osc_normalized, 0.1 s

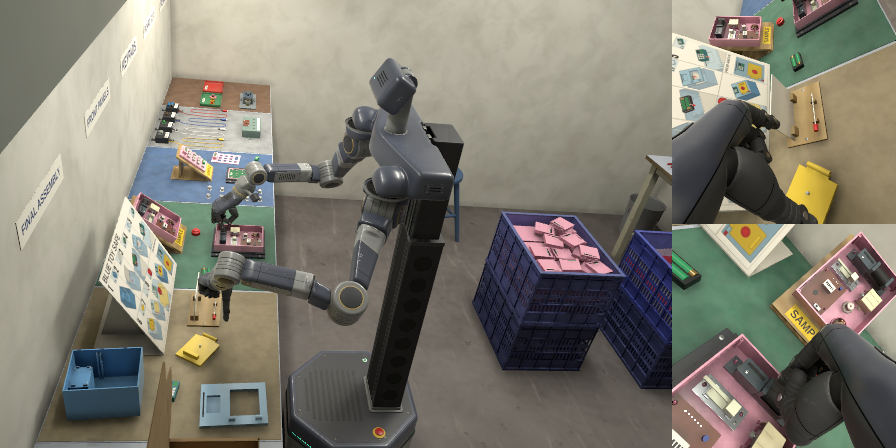R 528 -245 60, 0 0 -100, 96 27 0, 0, tips 21 44 80, 17 48 124, 6 44 74, -10 40 66, -22 39 60. L 511 284 161, 0 0 -100, -35 94 0, 72, tips 15 12 123, 15 -105 124, 7 -43 74, -10 -40 66, -21 -39 60. Base. Camera 459 1558 1255, -16 -83 -53, -99 10 13

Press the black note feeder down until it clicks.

[-0.033, -0.030, 0.053, 0.000, 0.000, 0.000, 1.00, 0.000, 0.000, 0.000, -0.001, -0.013, 0.002, 0.000, 0.000, 0.000, 0.000, 0.000, 0.000, 0.000, 0.000, 0.000, -0.002, -0.001, 0.002, 0.000, 0.000, 0.000, -0.49, 0.000, 0.000, 0.000, 0.000, 0.000, 0.000, 0.000, 0.000, 0.000, 0.000, 0.000, 0.000, 0.000, 0.000, 0.000, 0.000, 0.000, 0.000]
